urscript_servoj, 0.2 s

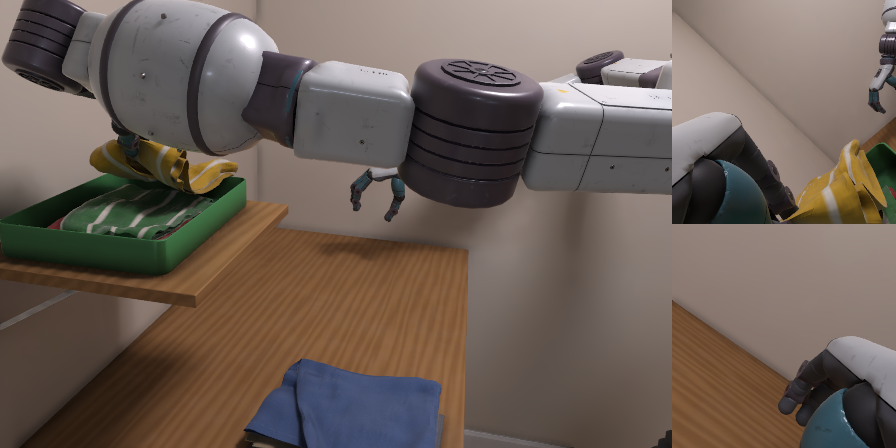R joints 113 81 -122 102 40 -20 55, 696 -538 176, 26 1 -97, 96 6 26, 70, tips 21 13 153, 30 103 154, 6 103 154. L joints 108 30 -79 37 -36 76 92, 946 206 488, 25 -44 -86, -2 89 -46, 0, tips 21 -44 154, 30 -64 155, 6 -63 156. Torso joints 525. Base. Camera 468 974 669, 20 -92 -33, -97 -23 4
servoj([1.9636, 1.4156, -2.1234, 1.7741, 0.6946, -0.3472, 0.9599]) # right
rq_move(106) # right
set_thumb([0.021, 0.013, 0.153]) # right
set_index([0.030, 0.103, 0.154]) # right
set_middle([0.006, 0.103, 0.154]) # right
servoj([1.8796, 0.5252, -1.3817, 0.6436, -0.6366, 1.3201, 1.6129]) # left
rq_move(255) # left
set_thumb([0.021, -0.044, 0.154]) # left
set_index([0.030, -0.064, 0.155]) # left
set_middle([0.006, -0.063, 0.156]) # left
set_torso([0.525])
set_base([0.000, 0.000, 0.0000])

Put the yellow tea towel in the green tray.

rq_move(105) # right
set_thumb([0.021, 0.014, 0.153]) # right
set_index([0.030, 0.104, 0.154]) # right
set_middle([0.006, 0.104, 0.154]) # right
servoj([1.8767, 0.5071, -1.3783, 0.5798, -0.6406, 1.3413, 1.5706]) # left
set_thumb([0.023, -0.066, 0.147]) # left
set_index([0.029, -0.050, 0.149]) # left
set_middle([0.007, -0.055, 0.152]) # left
